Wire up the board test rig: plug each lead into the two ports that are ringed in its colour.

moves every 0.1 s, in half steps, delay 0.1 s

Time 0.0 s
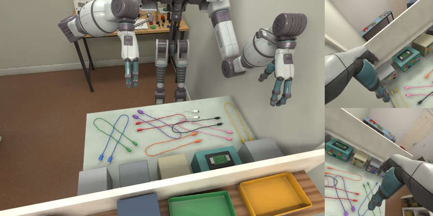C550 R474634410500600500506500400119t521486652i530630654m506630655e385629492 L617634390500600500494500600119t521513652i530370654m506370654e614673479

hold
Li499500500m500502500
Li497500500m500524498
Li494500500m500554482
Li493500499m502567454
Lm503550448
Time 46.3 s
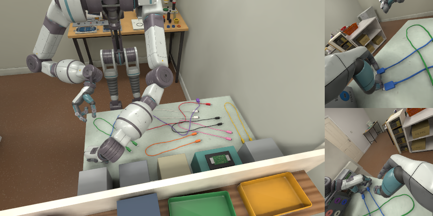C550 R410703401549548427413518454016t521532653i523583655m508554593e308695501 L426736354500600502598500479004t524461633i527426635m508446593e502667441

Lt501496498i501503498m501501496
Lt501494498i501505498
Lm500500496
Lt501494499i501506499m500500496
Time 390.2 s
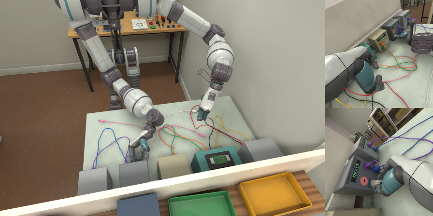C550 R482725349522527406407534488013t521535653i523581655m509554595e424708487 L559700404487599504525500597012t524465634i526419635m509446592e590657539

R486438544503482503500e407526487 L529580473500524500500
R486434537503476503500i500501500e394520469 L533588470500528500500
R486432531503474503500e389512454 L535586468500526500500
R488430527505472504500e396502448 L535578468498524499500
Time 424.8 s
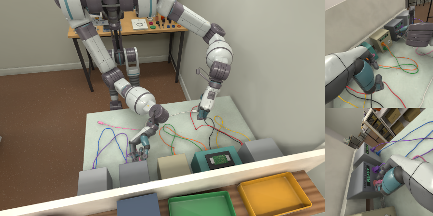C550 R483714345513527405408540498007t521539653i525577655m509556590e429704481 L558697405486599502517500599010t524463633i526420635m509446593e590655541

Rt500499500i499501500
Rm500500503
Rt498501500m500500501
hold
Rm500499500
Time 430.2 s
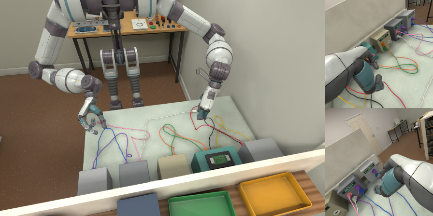C550 R430698379564548440432500427016t521533653i523583655m509555593e316697486 L558697405486599502517500599010t524463633i526420635m509446593e590655541

L504506512496488499500t500501500i500501500
L509510522494474498500t501499499i501504499m500500498e498498544
L507512526491466495500t500502500i500499500m499500500
R499498502 L505508521489462494500t500501500i500499500m500500501
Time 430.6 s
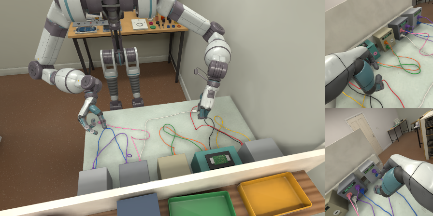C550 R430698379564548440432500427016t521533653i523583655m509555593e316697486 L559698408487599498506502600009t524463633i526422635m509446592e590655545

L504508518489460494500t500500501
L503508516491460495500
L503508514492462493500
L503508514493462491500
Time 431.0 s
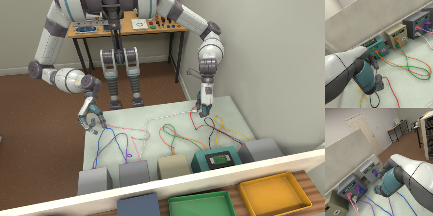C550 R430698379564548440432500427016t521533653i523583655m509555593e316697486 L560700411492599489479509597010t524464634i526420635m509446593e587659554

L503508516493460491500
L501508515493460491500
L501508515493460489500
L503508514495460490500
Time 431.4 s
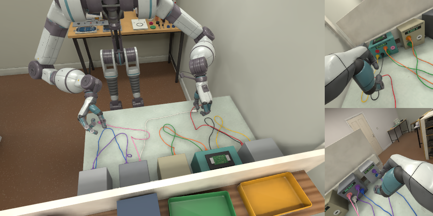C550 R430698379564548440432500427016t521533653i523583655m509555593e316697486 L561701414501598482454516587010t524464634i526420635m509446593e580670557

L503510514497460490500
L501510513498462489500
L501510513498462489500
L502508511498460489500
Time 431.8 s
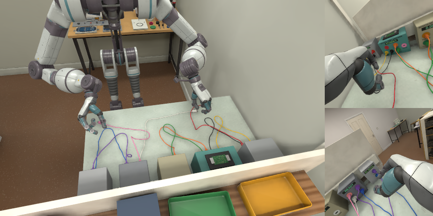C550 R430698379564548440432500427016t521533653i523583655m509555593e316697486 L563703417512597481434522572010t524464634i526420635m509446593e570682556

L502508511500460489500
L501510513500460489500
L503510514500460489500
L504510512501460492500
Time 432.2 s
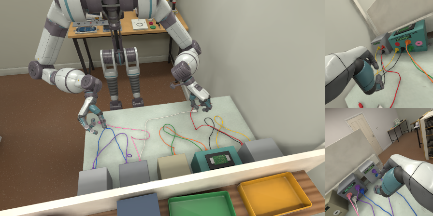C550 R430698379564548440432500427016t521533653i523583655m509555593e316697486 L564704420523596484418528550010t524464634i526420635m509446593e561692551

L502510511501460492500
L504510512501460492500e464528453
L504510512504460491500e458532452
L507508511503460493500e431544451
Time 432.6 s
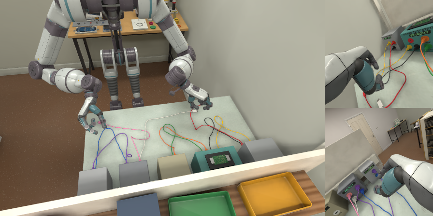C550 R430698379564548440432500427016t521533653i523583655m509555593e316697486 L565706423531594490409533526010t524464634i526420635m509446593e552699543

L503512510502460494500e409554451
L502510511502460494500e406548450
L504510512503460493500e402544448
L506508513502460494500e398540447
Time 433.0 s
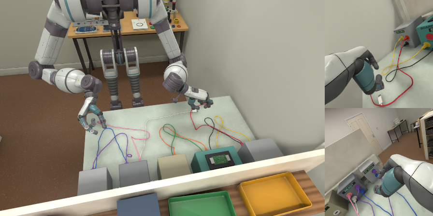C550 R430698379564548440432500427016t521533653i523583655m509555593e316697486 L567708426536593500407536500010t524463634i526420635m509446593e537708535

L506512513501460496500e405532445
L507510511501462496500e411524447
L502506505501476496500e439512462
L500504500503490499500
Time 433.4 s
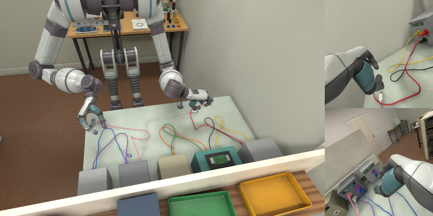C550 R430698379564548440432500427016t521533653i523583655m509555593e316697486 L568710430537593510411538476010t524463634i526420635m509446593e518715525

hold
hold
L498500499
hold
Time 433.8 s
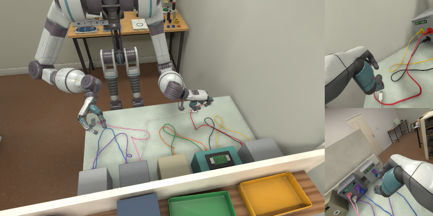C550 R430698379564548440432500427016t521533653i523583655m509555593e316697486 L568710430537592511411538474010t524463634i526420635m509446593e514715523

hold
L498500499
L498500499
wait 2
L504504506498484499500e460506476
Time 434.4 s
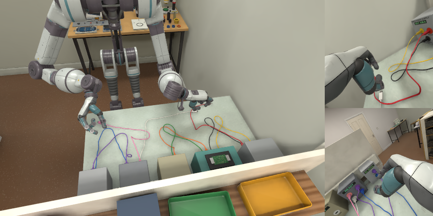C550 R430698379564548440432500427016t521533653i523583655m509555593e316697486 L568710430537592511411538475010t524463634i526420635m509446593e514715523

L508506512499468497500e421510453
L507510515497460497500e404508438
L509508516497460497500e412500437
L510512519496460499500e421494438
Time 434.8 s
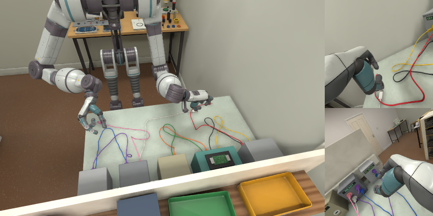C550 R430698379564548440432500427016t521533653i523583655m509555593e316697486 L569711432535592516417538459010t524463634i526420635m509446593e502716515

L513508518494460498500e428488437
L512512519494460498500e436486438
L512510519493460495500e441482440
L511512521493460495500e448480440
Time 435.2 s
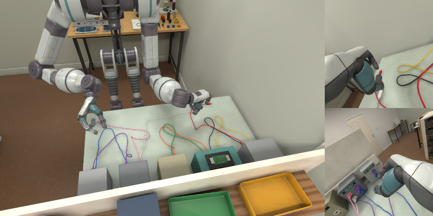C550 R430698379564548440432500427016t521533653i523583655m509555593e316697486 L571713436530593521431537437010t524463634i526420635m509446593e487715503

L511510521491460496500e453478442
L511512523489462496500e462478447
L511512521488464493500e467476451
L511512523488464493500e472476455
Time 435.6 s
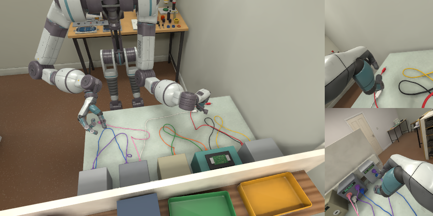C550 R430698379564548440432500427016t521533653i523583655m509555593e316697486 L573716440526594523452533419010t524463634i526420635m509446593e478711492

L511514523488464493500e477478459
L509514522486466493500e481482465
L509514522485466490500e485484471
L509514522485468488500e489488479
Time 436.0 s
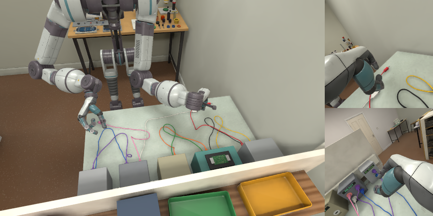C550 R430698379564548440432500427016t521533653i523583655m509555593e316697486 L574719445525595520475526407010t524463634i526420635m509446593e473706484

L509514522485468488500e493490485
L507516522484470486500e493494491
L507516522484472486500e495498496
L506520524487474484500e497502503
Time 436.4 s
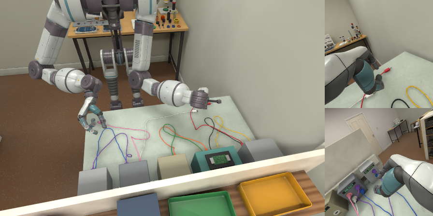C550 R430698379564548440432500427016t521533653i523583655m509555593e316697486 L576721449530594515498516401010t524463634i526420635m509446593e471704480

L507520522487474482500e501506509
L508520520488474481500e501508513
L508522520487476482500e504510518
L507526522490482486500e508514524
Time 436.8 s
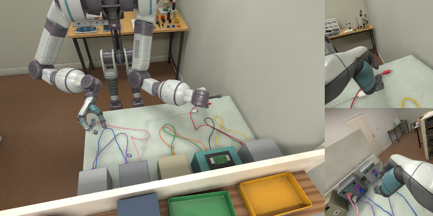C550 R430698379564548440432500427016t521533653i523583655m509555593e316697486 L578726453539591513518506402010t524463634i526420635m509446593e471705481

L507528522495490492500e510514529
L504522517499496497500e507512522
L504508506e505504508
hold
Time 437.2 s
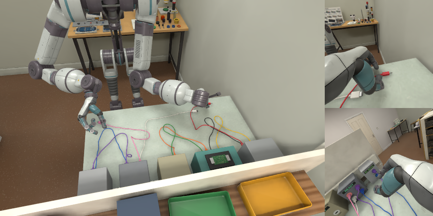C550 R430698379564548440432500427016t521533653i523583655m509555593e316697486 L579730457544589512527500404010t524463634i526420635m509446593e472708486

hold
hold
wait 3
L502500501
hold
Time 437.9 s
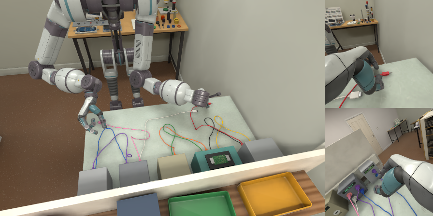C550 R430698379564548440432500427016t521533653i523583655m509555593e316697486 L580731457544589512527500404010t524463634i526420635m509446593e472708487

hold
L502500501
hold
hold
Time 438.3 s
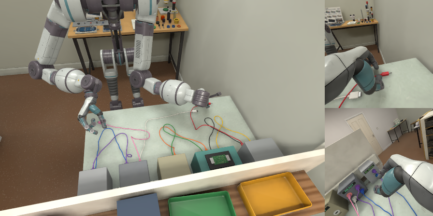C550 R430698379564548440432500427016t521533653i523583655m509555593e316697486 L580731458544589512527500404010t524463634i526420635m509446593e473708487

L511506504e512506509
L524514509e526510516
L530524511500502500500e531514525
L524528509e527512525
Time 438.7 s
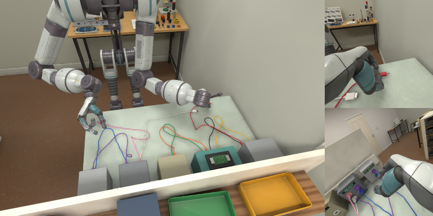C550 R430698379564548440432500427016t521533653i523583655m509555593e316697486 L583732459544589513527500404010t524463634i526420635m509446593e475709488

L513530505e519512522
L504524501e511508517
L500516500e505504510
hold
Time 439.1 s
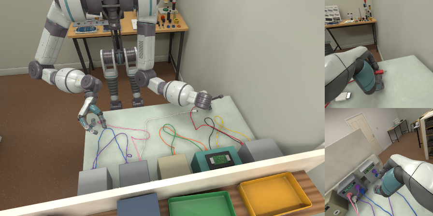C550 R430698379564548440432500427016t521533653i523583655m509555593e316697486 L585737459544589512526500403009t525463633i526420635m509446593e480711492

Lt499501500
Lt499499500i500501500
Lt499496500i500504500
hold
Li500504501
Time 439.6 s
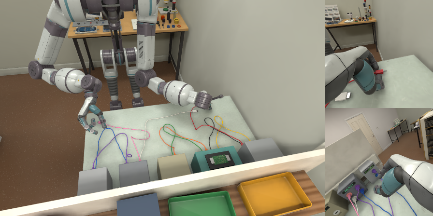C550 R430698379564548440432500427016t521533653i523583655m509555593e316697486 L586738459544589512526500403008t525462633i526421635m509446593e480711493

Lt499498501i501504501
Lt499498501i501504501
Lt499497500i501505500
Lt499497500i500505500
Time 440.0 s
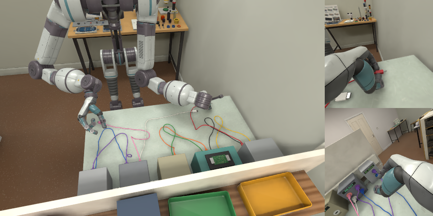C550 R430698379564548440432500427016t521533653i523583655m509555593e316697486 L585738459544589512526500403003t525459633i527426636m509446593e480711493

Lt499496500i500502500
Lt499499500i500502499m500500499
Lt500497498i501504497m500500496
Lt500495497i501506496
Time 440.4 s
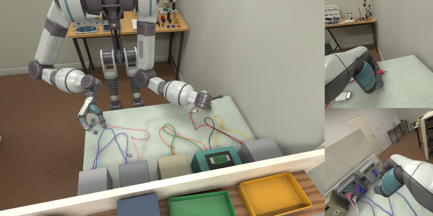C550 R430698379564548440432500427016t521533653i523583655m509555593e316697486 L586738459544589512526500403000t525458633i527429636m509446593e480711493

Lm500500496
Lt500494498i501506497m500500496
Li501506498m500500496
Lm500500496
